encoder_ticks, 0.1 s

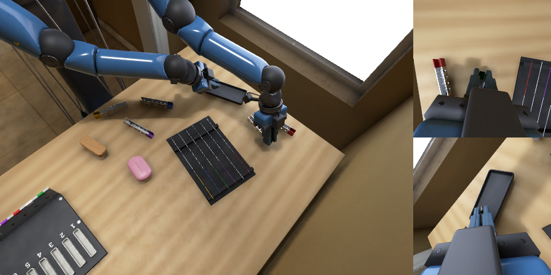R joints -54 31 53 27 -48 -16, 409 364 46, 8 68 -73, 86 -42 -30, 8. L joints 18 36 51 11 -66 -24, 698 370 39, 39 -6 -92, -7 -100 3, 16. Torso joints 708. Base. Camera 844 -44 754, -34 31 -89, 61 79 4
1435,2399,2651,2358,1503,1870,8,2248,2452,2633,2176,1297,1773,16,708,0,0,2048

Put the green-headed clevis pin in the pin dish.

1429,2429,2581,2370,1535,1849,0,2240,2460,2595,2150,1323,1780,0,708,0,0,2048
